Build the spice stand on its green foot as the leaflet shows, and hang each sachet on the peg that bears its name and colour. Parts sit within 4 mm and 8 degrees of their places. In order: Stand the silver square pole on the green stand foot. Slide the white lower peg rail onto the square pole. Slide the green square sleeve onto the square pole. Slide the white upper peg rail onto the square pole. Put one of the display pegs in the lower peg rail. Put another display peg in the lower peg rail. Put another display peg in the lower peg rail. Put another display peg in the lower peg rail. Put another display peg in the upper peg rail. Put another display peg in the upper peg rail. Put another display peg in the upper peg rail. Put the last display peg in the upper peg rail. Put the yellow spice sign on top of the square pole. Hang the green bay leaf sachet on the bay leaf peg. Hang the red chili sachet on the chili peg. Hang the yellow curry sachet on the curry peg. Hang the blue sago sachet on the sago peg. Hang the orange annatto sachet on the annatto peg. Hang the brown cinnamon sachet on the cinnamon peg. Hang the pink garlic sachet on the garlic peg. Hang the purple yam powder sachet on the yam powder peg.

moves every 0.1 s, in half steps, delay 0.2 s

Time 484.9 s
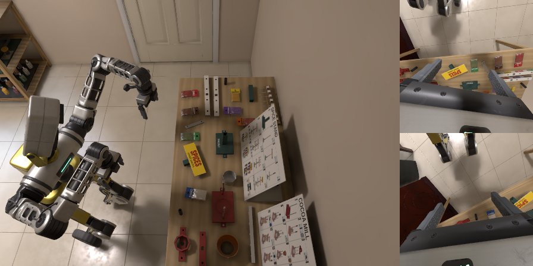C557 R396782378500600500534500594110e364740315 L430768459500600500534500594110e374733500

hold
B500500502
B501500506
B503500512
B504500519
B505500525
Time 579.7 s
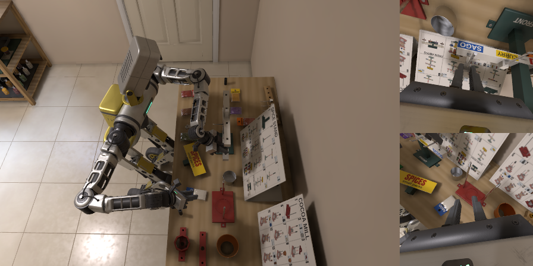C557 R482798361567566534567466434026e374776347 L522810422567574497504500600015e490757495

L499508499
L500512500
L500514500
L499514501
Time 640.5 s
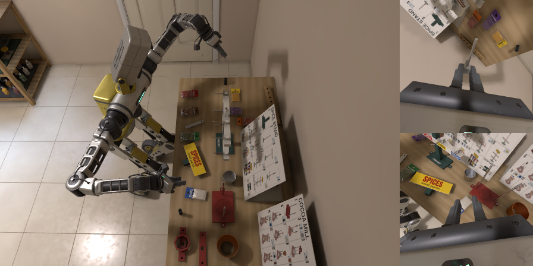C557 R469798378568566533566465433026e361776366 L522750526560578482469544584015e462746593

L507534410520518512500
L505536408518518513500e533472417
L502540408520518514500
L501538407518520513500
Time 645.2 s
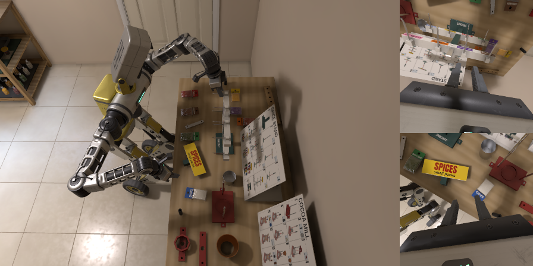C557 R457811396542588521562488423038e366776365 L515754472527596498503501600026e473731533

R505546557494518534500 L508540562496502490500
R511546554493518532500 L511558571493500487500
R521544550491518531500 L512566575492502486500e504534610
R528542548488518531500 L510566576495502486500
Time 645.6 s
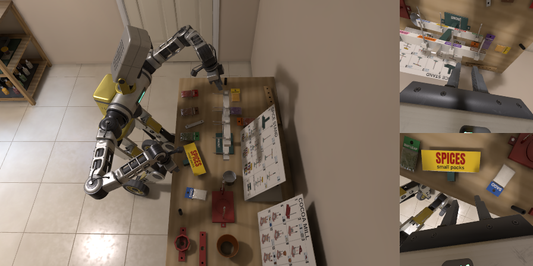C557 R458822408520597511554499416038e386777363 L516761485536593494504505600026e476735554

R531540546488518531500 L509564575495502486500
R533540543487518530500e608502537 L510566576493502484500
R529538541487516527500 L510566576493502484500
R522532540488514522500 L509564578493502487500
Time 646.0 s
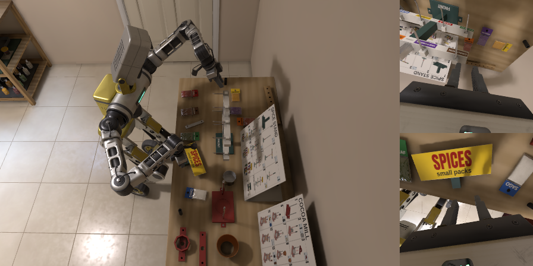C557 R464831418497600501541502409038e412779369 L518776503547588489506509599026e474745577

R511524531491512517500 L510564576493502487500
R503514520494508508500 L510564576495502486500
R498506510497502503500 L509558569495500486500
L506550561494500489500
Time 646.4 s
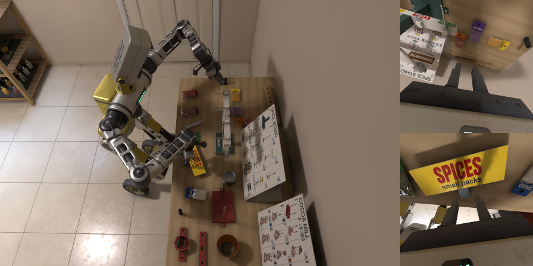C557 R467836425484599495532500405038e425780377 L521790520556581483509514599026e465759596

L507536544497502491500
L504522527
L501510513499500499500
hold
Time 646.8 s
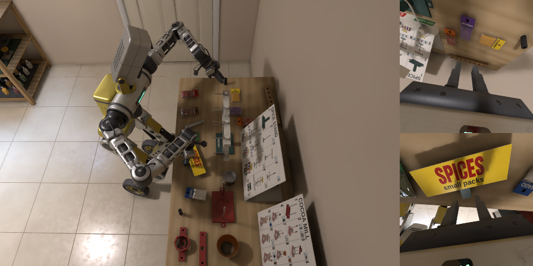C557 R467837425484598494533500405038e426780377 L522798530561577481511516598026e457768605

hold
hold
R500508500
R500518500
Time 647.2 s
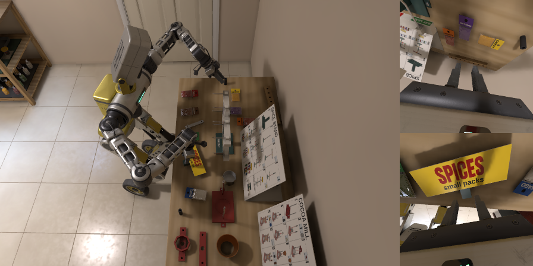C557 R467837425484599494533500406038e426781377 L522799530561576480511516598026e456768605

R501528499501500501500
R501534499
R501536501500502500500
R500534500
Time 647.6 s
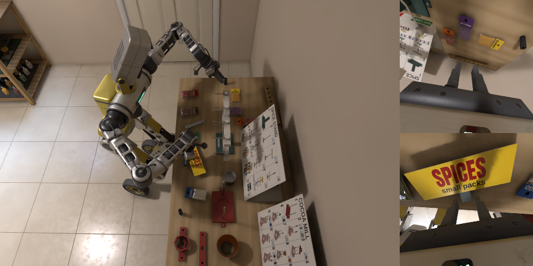C557 R467842425483598495533501406038e426783377 L522799530561577480511516598026e456768605

R500528500
R500520500
R500510500
hold
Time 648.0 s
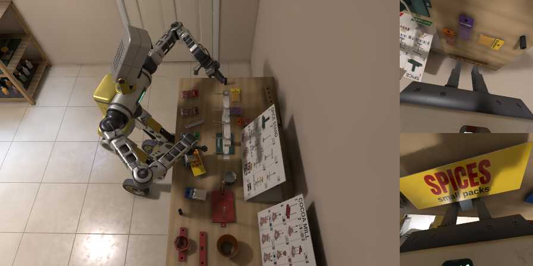C557 R467848425483598495532500405038e426786378 L522799530561577480511516598026e456768605

hold
R500500500500500500462
hold
hold
hold
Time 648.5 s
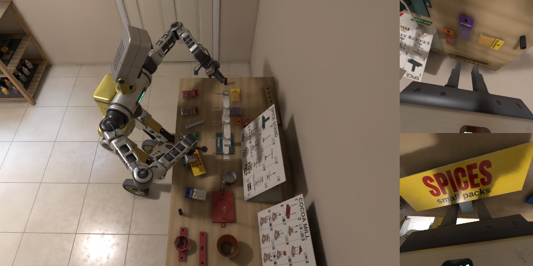C557 R467849425483598495532500405025e426786378 L522799530561577480511516598026e456768605

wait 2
R500486500
R501470501
R506444503500500494500
R507424504500502489500
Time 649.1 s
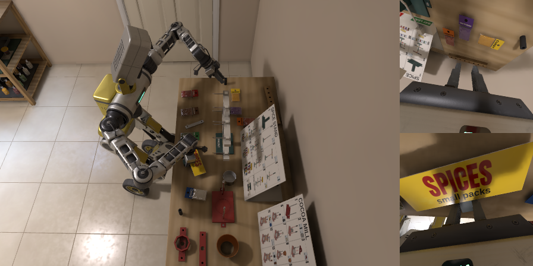C557 R467847425483598495532500405025e426785377 L522799530561577480511516598026e456768605

R515416507499504479500
R521416510499506470500
R524420513499506465500
R524422513500508463500
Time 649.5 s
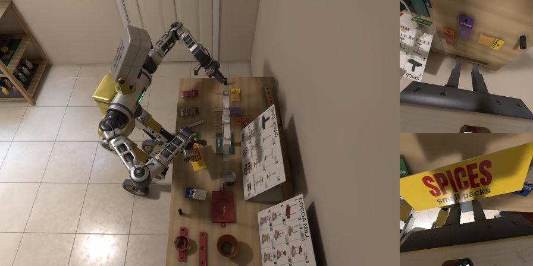C557 R470830427495600494530496405025e424777376 L522799530561577480511516598026e456768605

R524422513502508465500
R525422512502506465500e489462497
R527422513502506465500
R525422514502506465500
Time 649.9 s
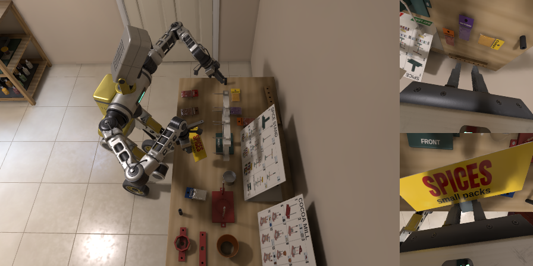C557 R475813429523597495522489403025e421770374 L522799530561577480511516598026e456768605

R528422514503506463500
R530422516505506465500
R531422517505506465500
R535422519505506465500
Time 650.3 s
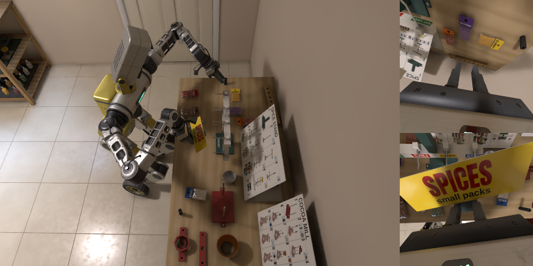C557 R480797432545589495515486402025e420765374 L522799530561577480511516598026e456768605

R539426523506506463500
R545430526506504463500
R553444529506504463500
R563460533506504463500
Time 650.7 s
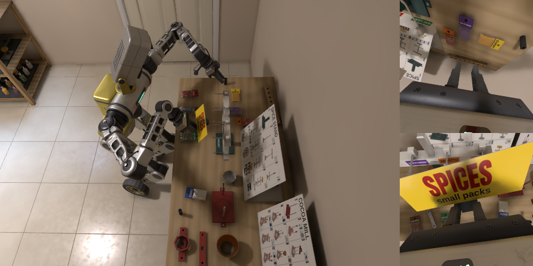C557 R489778437570571495506488401025e423760377 L522799530561577480511516598026e456768605

R570474538506502463500
R572480539507502465500e536508529
R570480540507502465500e538512530
R567476540507502465500e538512533
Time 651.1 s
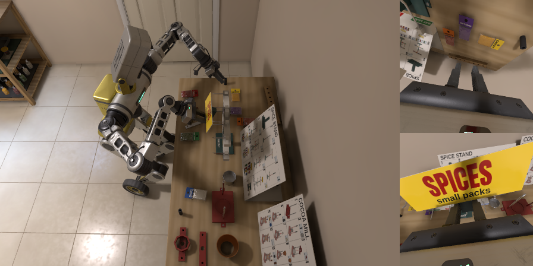C557 R504770445587550496501492400025e431761383 L522799530561577480511516598026e456768605

R562476537507500468500
R556476532506500469500
R542486520506500477500
R525496512503500486500
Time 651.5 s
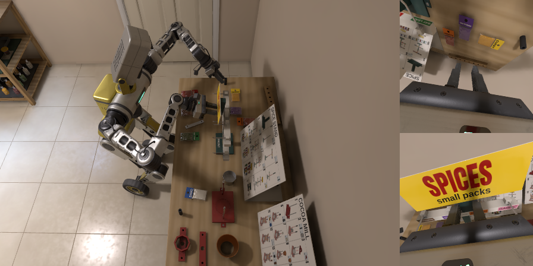C557 R518764454596526498498498400025e438764390 L522799530561577480511516598026e456768605

R510500504
hold
hold
hold
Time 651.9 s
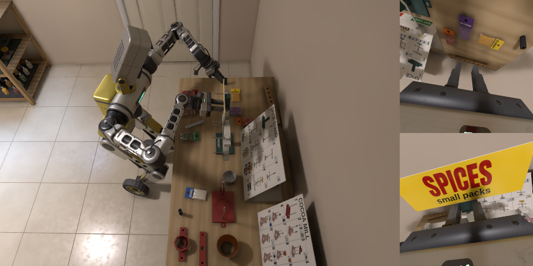C557 R523764456598518498498500400025e440766392 L522799530561577480511516598026e456768605

hold
R503508500
R504516499503500500500
R503520500
R503520500
R506522500
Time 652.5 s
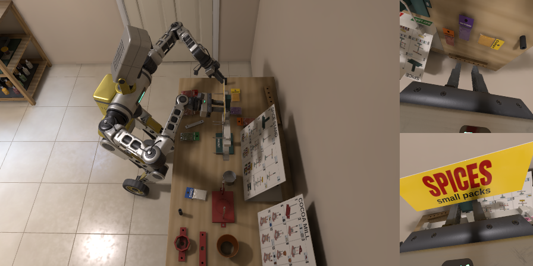C557 R524766456598518498498501400025e440768392 L522799530561577480511516598026e456768605

R508522500
R508522500
R506520500
R504518499
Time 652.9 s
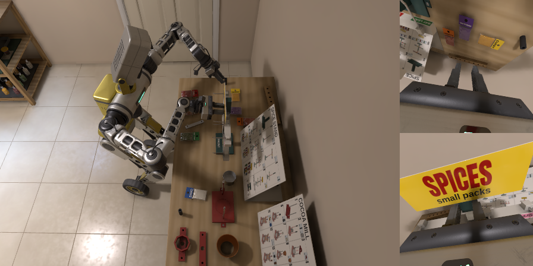C557 R525771456598518498498501400025e441771392 L522799530561577480511516598026e456768605

R503518497 L501502499
R501516499
R499514499
R496514499
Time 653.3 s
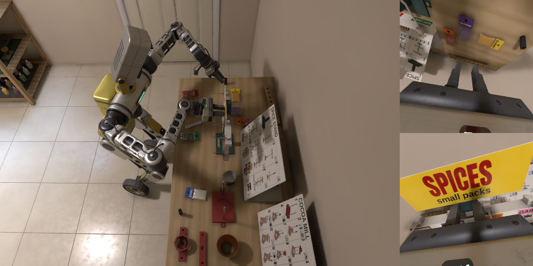C557 R525774456598518499498501400025e441773392 L522799530561576480511516598026e456768605

R493512499e497496497
R494510500e499498499
R496510501e500504500
Re500502500
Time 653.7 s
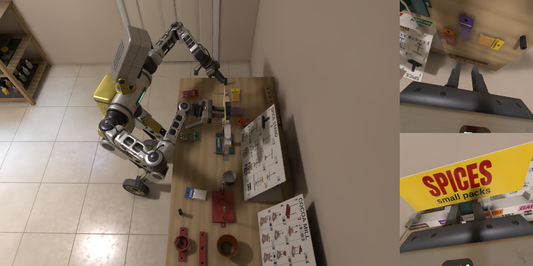C557 R524777456598518498498501400025e440774391 L522799530561577480511516598026e456768605

hold
hold
R500502500499500501513
hold
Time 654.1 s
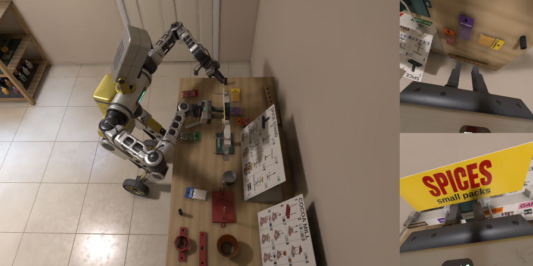C557 R523778456598517498498501400025e440774391 L522799530561577480511516598026e456768605

hold
hold
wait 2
R489498500
R473494501
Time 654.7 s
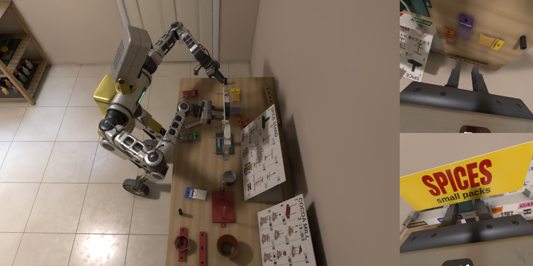C557 R523779456598518498498500400038e440774391 L522799530561577480511516598026e456768605

R450488501501500504500
R431484503501500510500
R424480505500500523500e487462490
R428478506500500531500e490448498
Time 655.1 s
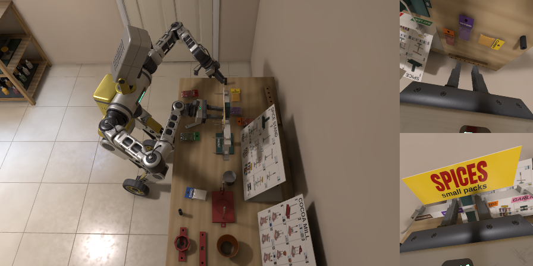C557 R513776456598521498498501400038e438772389 L522799530561577480511516598026e456768605

R433488509498500533500
R439506512500500531534
R450534515501500533500
R460558517500498534500
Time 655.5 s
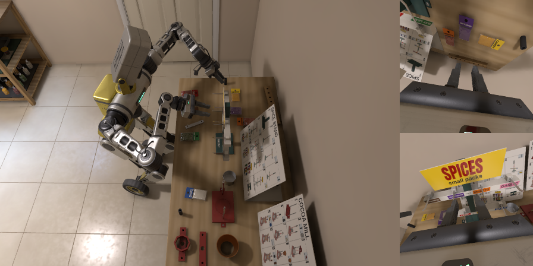C557 R498774458590543499498500400043e437763389 L522799530561577480511516598026e456768605

R470574515498498535500 L500500500
R477578514500500537500
R483580514500500537500
R484580513501500535500
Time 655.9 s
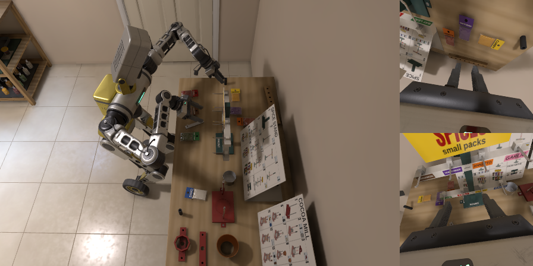C557 R491787461578563499499499400072e439765391 L522799530561577480511516598026e456768605

R483578511501500535500e513526513
R481576513500498534500e511526511
R479578512500498534500e511526514
R477576511500498537500e513534516
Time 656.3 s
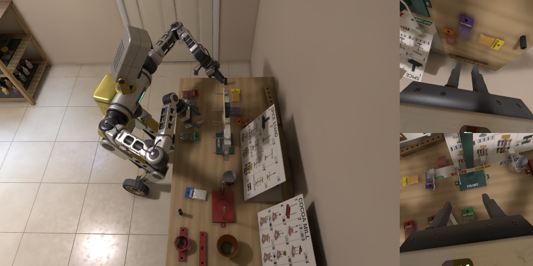C557 R487807464555584499500499400072e443773395 L522799530561576480511516598026e456768605

R474574508500498537500e508536511
R472574508501498535500
R469572508501500535500
R466570508500500534500
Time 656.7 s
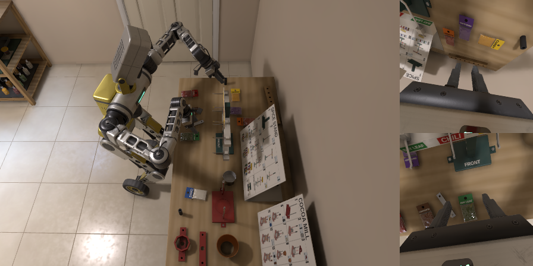C557 R481824466530595500502499400072e445780398 L522799530561576480511516598026e456768605

R466564508500498531500
R470554507501498527500
R479538507501500521500
R489524506501500513500
